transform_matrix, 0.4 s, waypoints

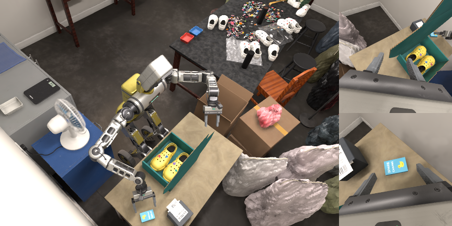R 485 -538 80, 53 -37 -77, -57 -82 0, 110. L 528 59 338, 46 -52 -72, -75 -66 0, 63. Base. Camera 673 -772 1576, -27 49 -83, 80 60 9
right matrix: 0.629 -0.573 0.526 0.485 -0.440 -0.819 -0.367 -0.538 0.641 0.000 -0.767 0.080; gripper: 0.110
left matrix: 0.473 -0.753 0.458 0.528 -0.541 -0.659 -0.523 0.059 0.695 0.000 -0.719 0.338; gripper: 0.063
base: 0.000 0.000 0.000

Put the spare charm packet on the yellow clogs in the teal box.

right matrix: 0.623 -0.583 0.521 0.512 -0.448 -0.812 -0.373 -0.556 0.641 -0.001 -0.767 0.016
left matrix: 0.474 -0.752 0.458 0.528 -0.541 -0.659 -0.523 0.059 0.695 0.000 -0.719 0.337
